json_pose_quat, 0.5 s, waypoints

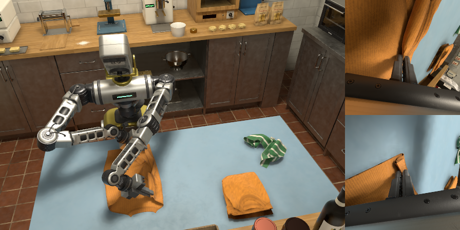R 233 64 844, 0 71 -70, 0 70 71, 3. L 526 58 843, 0 72 -69, 0 69 72, 4. Base. Camera 1356 33 1932, -78 13 -62, 18 98 -2
{"right": {"position": [0.233, 0.064, 0.844], "rotation": [0.002, 0.002, -0.923, -0.386], "gripper": 0.003}, "left": {"position": [0.526, 0.058, 0.843], "rotation": [0.001, 0.001, -0.920, -0.392], "gripper": 0.004}, "base": [0.000, 0.000, 0.000]}

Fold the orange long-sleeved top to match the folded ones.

{"right": {"position": [0.233, 0.064, 0.846], "rotation": [0.002, 0.002, -0.922, -0.386], "gripper": 0.015}, "left": {"position": [0.526, 0.057, 0.845], "rotation": [0.000, 0.001, -0.920, -0.393], "gripper": 0.015}}
